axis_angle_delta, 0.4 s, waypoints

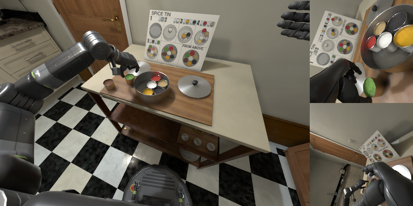R 443 -277 380, -8 99 11, 96 10 -27, 96, tips 15 -12 123, 21 106 124, 4 106 125, -13 107 122, -28 104 102. L 592 209 81, 27 22 -94, -63 77 0, 42, tips 15 -7 124, 15 -86 125, 6 -44 74, -10 -40 66, -21 -39 59. Camera 140 10 429, 60 9 -79, 12 -99 -2

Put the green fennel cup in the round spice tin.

right position: 0.1 -0.1 0.0; rotation: -0.43 -0.90 -0.10 0.1
left position: 0.0 0.9 -0.5; rotation: 0.01 -0.02 1.00 2.5; thumb: 0.0 0.0 0.0; index: 0.0 0.0 0.0; middle: 0.0 0.0 0.0; ring: 0.0 0.0 0.0; little: 0.0 0.0 0.0
